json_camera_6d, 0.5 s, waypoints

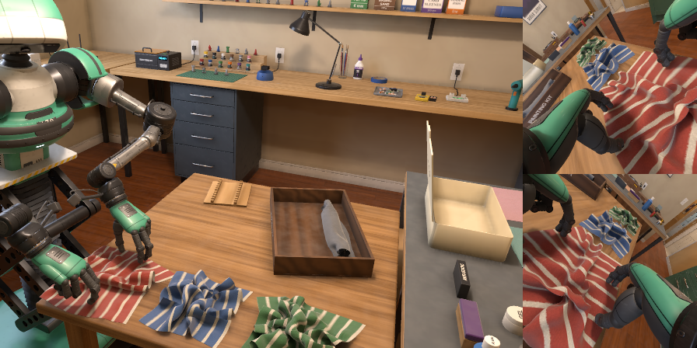R -422 276 928, -1 90 44, 98 11 -19, 63, tips 15 5 125, 24 83 126, 6 84 126, -10 40 67, -21 39 60. L -346 211 1078, -4 92 39, -86 -22 45, 63, tips 15 -8 125, 23 -86 125, 6 -86 125, -10 -40 66, -21 -39 59. Base. Camera 1425, 4 -91 -42
{"right": {"position": [-0.422, 0.276, 0.928], "rotation": [0.218, -0.426, 0.878, 0.976, 0.107, -0.191], "gripper": 0.063, "thumb": [0.015, 0.005, 0.125], "index": [0.024, 0.083, 0.126], "middle": [0.006, 0.084, 0.126], "ring": [-0.010, 0.040, 0.067], "little": [-0.021, 0.039, 0.060]}, "left": {"position": [-0.346, 0.211, 1.078], "rotation": [-0.506, 0.318, -0.802, -0.862, -0.225, 0.454], "gripper": 0.063, "thumb": [0.015, -0.008, 0.125], "index": [0.023, -0.086, 0.125], "middle": [0.006, -0.086, 0.125], "ring": [-0.010, -0.040, 0.066], "little": [-0.021, -0.039, 0.059]}, "base": [0.000, 0.000, 0.000]}

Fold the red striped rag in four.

{"right": {"position": [-0.431, 0.275, 0.928], "rotation": [0.252, -0.421, 0.872, 0.967, 0.133, -0.215], "gripper": 0.054, "thumb": [0.015, 0.012, 0.125], "index": [0.024, 0.080, 0.126], "middle": [0.006, 0.080, 0.125], "ring": [-0.010, 0.040, 0.065], "little": [-0.021, 0.038, 0.060]}, "left": {"position": [-0.351, 0.208, 1.081], "rotation": [-0.485, 0.329, -0.810, -0.873, -0.233, 0.428], "gripper": 0.046, "thumb": [0.015, -0.017, 0.124], "index": [0.023, -0.079, 0.125], "middle": [0.006, -0.080, 0.125], "ring": [-0.010, -0.040, 0.066], "little": [-0.021, -0.039, 0.059]}, "base": [0.000, 0.000, 0.000]}
